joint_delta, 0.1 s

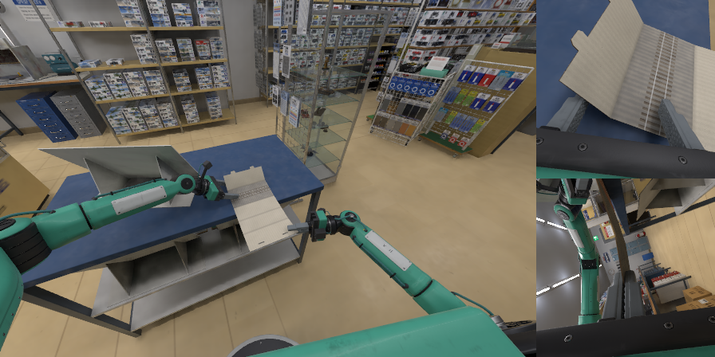R joints 6 40 -21 103 -55 61 -167, 482 -155 831, 8 99 -6, -17 -4 -98, 1. L joints 73 36 -93 84 110 -26 141, 709 54 840, 33 -75 -58, -91 -41 0, 81. Torso joints 594. Camera 137 -14 1393, 74 -12 -66, -16 -99 0

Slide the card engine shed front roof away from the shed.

R504502499502500502504499 L494498503503500496485494
